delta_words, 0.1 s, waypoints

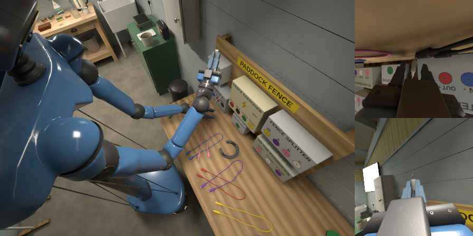R 101 461 616, 37 -50 79, 91 0 -42, 11. L 110 989 666, 87 49 3, 9 -23 97, 42. Base. Camera 1024, -13 83 55, 99 15 0

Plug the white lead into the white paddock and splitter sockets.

R away 1 tipaway 0 close 11 L right 0 tipaway 0 close 40 B500501500
